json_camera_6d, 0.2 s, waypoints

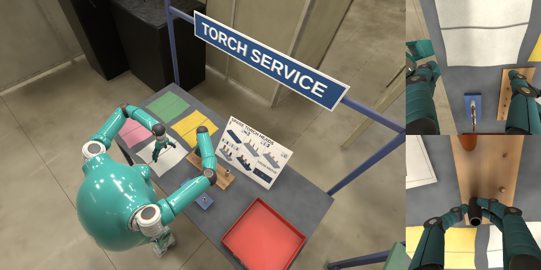R -3 116 1467, 0 58 82, -71 58 -41, 16, tips 0 -17 145, 12 14 145, -12 20 146. L -237 111 1366, 0 59 81, 77 -52 38, 126, tips 0 75 145, 12 -74 147, -12 -74 147. Base. Camera 2166, 0 -58 -82
{"right": {"position": [-0.003, 0.116, 1.467], "rotation": [0.707, 0.577, -0.409, -0.707, 0.578, -0.407], "gripper": 0.016, "thumb": [0.000, -0.017, 0.145], "index": [0.012, 0.014, 0.145], "middle": [-0.012, 0.020, 0.146]}, "left": {"position": [-0.237, 0.111, 1.366], "rotation": [-0.643, -0.619, 0.451, 0.766, -0.516, 0.383], "gripper": 0.126, "thumb": [0.000, 0.075, 0.145], "index": [0.012, -0.074, 0.147], "middle": [-0.012, -0.074, 0.147]}, "base": [0.000, 0.000, 0.000]}

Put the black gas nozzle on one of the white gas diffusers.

{"right": {"position": [-0.004, 0.116, 1.467], "rotation": [0.707, 0.577, -0.409, -0.707, 0.579, -0.407], "gripper": 0.001, "thumb": [0.000, -0.011, 0.143], "index": [0.012, 0.013, 0.145], "middle": [-0.012, 0.013, 0.144]}, "left": {"position": [-0.237, 0.111, 1.366], "rotation": [-0.643, -0.619, 0.451, 0.766, -0.516, 0.383], "gripper": 0.126, "thumb": [0.000, 0.075, 0.145], "index": [0.012, -0.074, 0.147], "middle": [-0.012, -0.074, 0.147]}, "base": [0.000, 0.000, 0.000]}
